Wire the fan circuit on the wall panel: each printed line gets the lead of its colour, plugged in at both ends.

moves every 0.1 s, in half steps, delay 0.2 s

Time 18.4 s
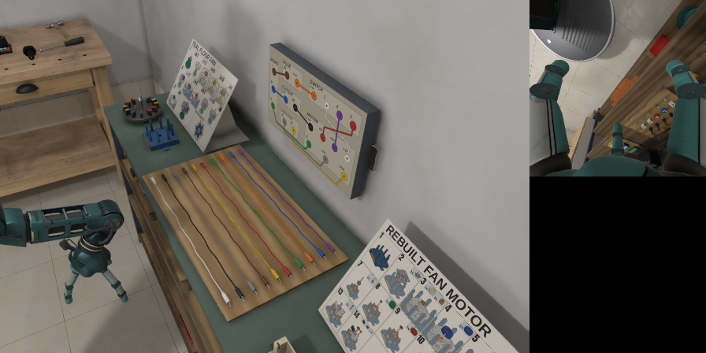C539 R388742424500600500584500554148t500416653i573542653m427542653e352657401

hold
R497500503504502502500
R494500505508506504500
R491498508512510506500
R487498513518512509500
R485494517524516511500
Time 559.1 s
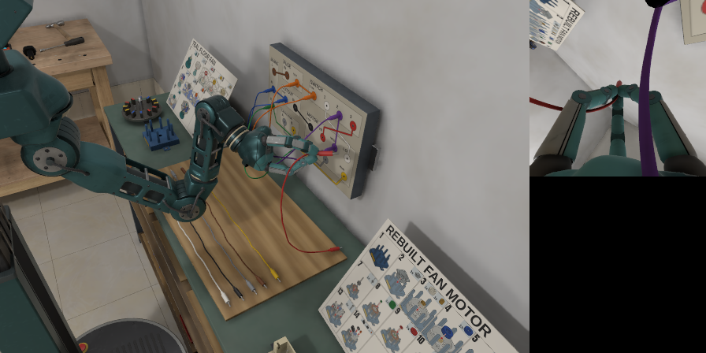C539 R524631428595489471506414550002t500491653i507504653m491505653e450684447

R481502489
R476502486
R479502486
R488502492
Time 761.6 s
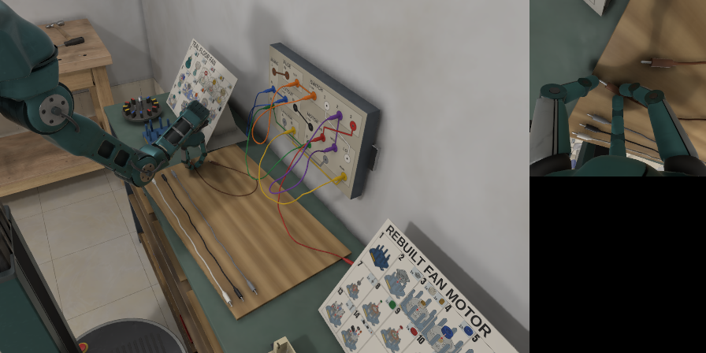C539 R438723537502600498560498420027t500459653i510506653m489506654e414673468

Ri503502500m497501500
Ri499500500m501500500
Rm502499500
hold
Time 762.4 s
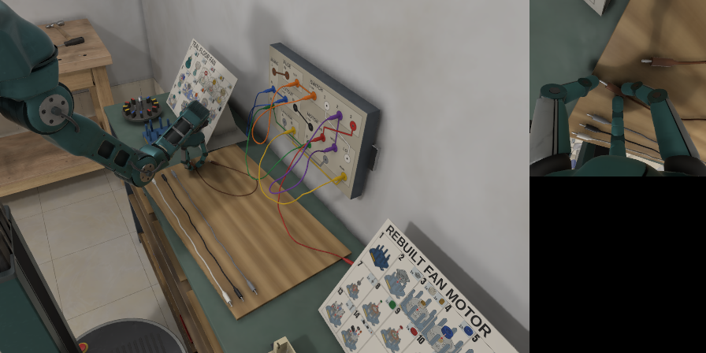C539 R438723537502600498560498420031t500459653i513508653m487508654e414673468

Rm499500499
Ri501500499
R500498500
R500490500
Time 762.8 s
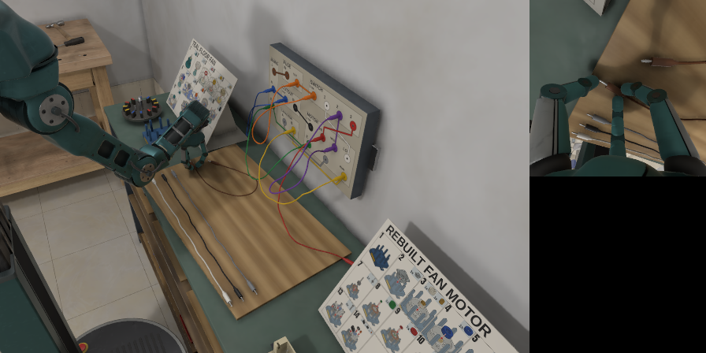C539 R439723537502600498560498420030t500459653i513507653m487507653e414673468

R500482500
R500478500
R499480498
hold
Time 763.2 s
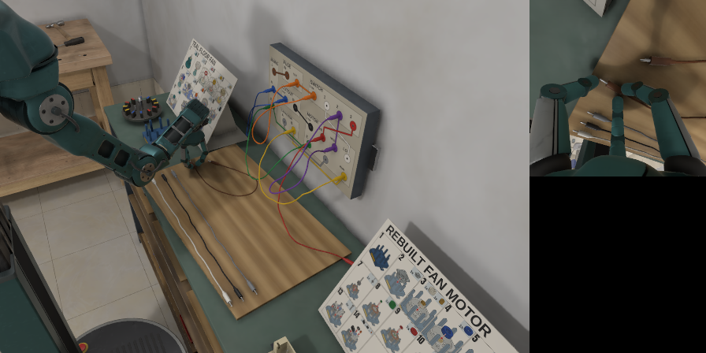C539 R438721537502600498560498420031t500459653i513508652m487508653e414673469

hold
R500500500
hold
hold
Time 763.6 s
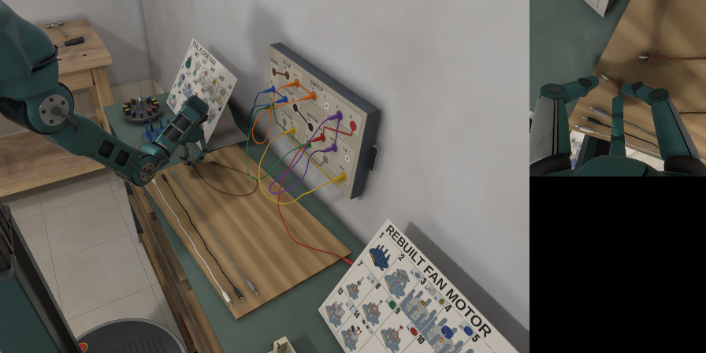C539 R438718537502600498560498420031t500459653i513508652m487508653e414673469

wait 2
R503500497501506502500
R505500496504510505500
R505498496505512503500
R505498496505510503500
hold
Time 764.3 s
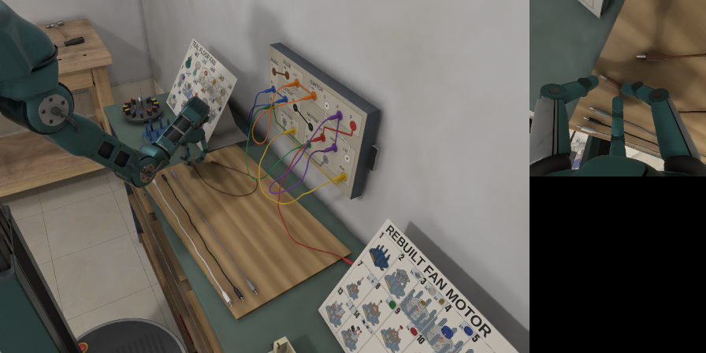C539 R439718537500600500556500417031t500459653i513508652m487508653e414673468

R502500499501502502500
R500500500500502500500
hold
hold
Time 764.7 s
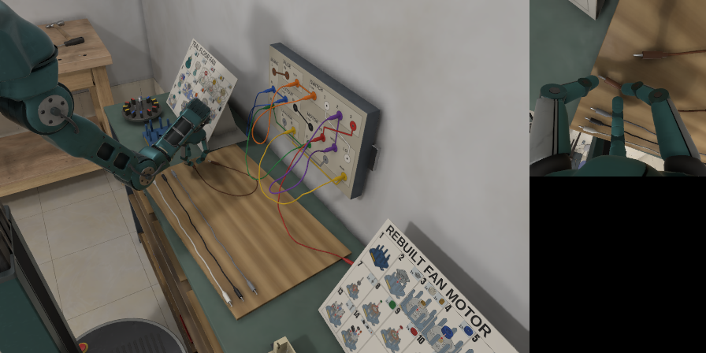C539 R439718536499600502553502415031t500459653i513508652m487508653e414674466

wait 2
R502508499
R502516499499500498500
R500520497
R500520500
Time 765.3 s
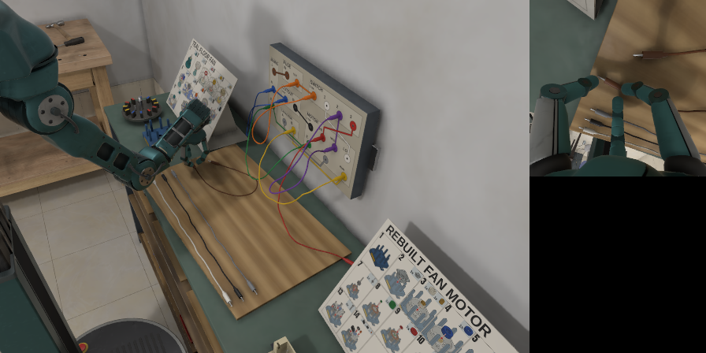C539 R439719536499600502552502415031t500459653i513508652m487508653e414675466

R500516500
R500512500
hold
Rt500501499
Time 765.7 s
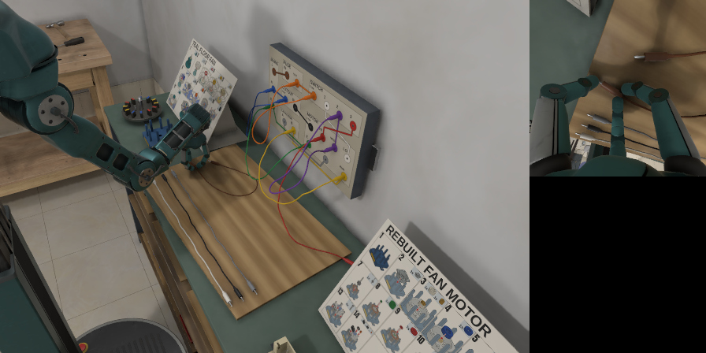C539 R440723536499600501552501415031t500459653i513508652m487508653e413675466

R500504500m499501499
Rt500502498
Rt500502499m498501499
Rt500502500i493496500m506497500
Rt500501502i492495500m507496501
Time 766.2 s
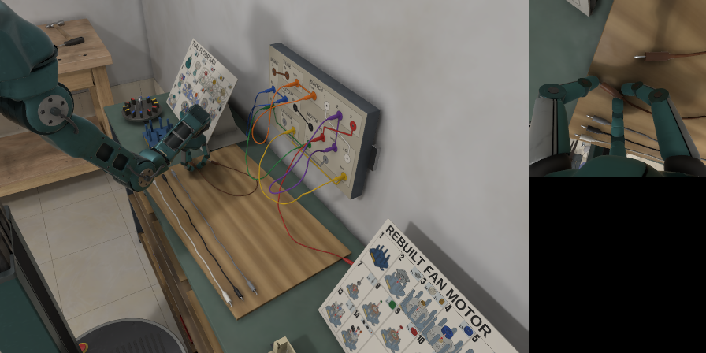C539 R440723536499600501552502415031t500460652i513508652m486508652e413675465

Rt500500503
Rt500499502
Rt500498501m506497499
Rt500497500m508496498
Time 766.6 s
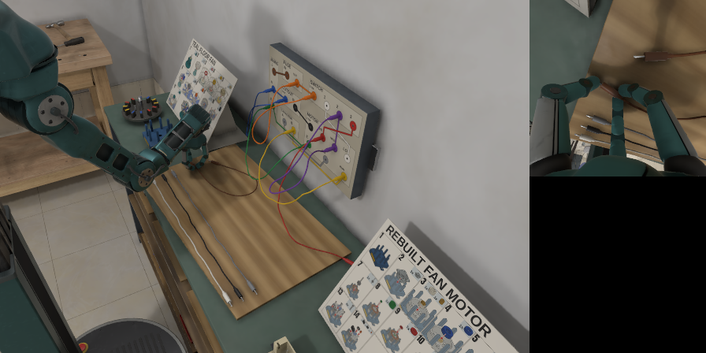C539 R440723536500600502552502415024t500461653i509505653m490506653e413675466

Rt500496499m509495497
Rt500497498m510494495
Rt500499497i497498499m505497496
Rt500502497m500500498
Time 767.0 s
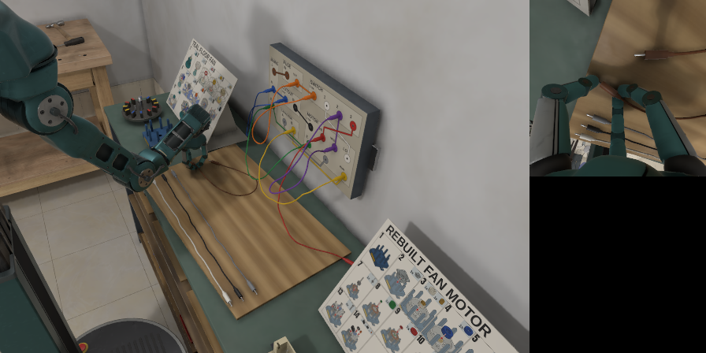C539 R440723536499600502552502415021t500458653i507504653m494503653e413675465

Rt500502499m499501499
Rt500502502m498501501
Rm498501501
Rt500503503
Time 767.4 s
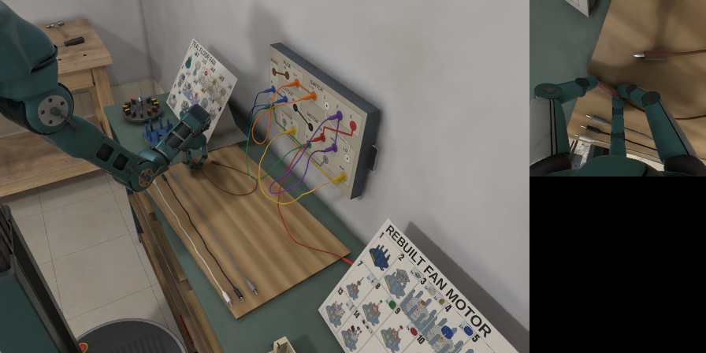C539 R440723536500600501552501415020t500458650i506503653m495503651e413675466

Rt500504502
Rt500504502
Rt500503500
Rt500502499
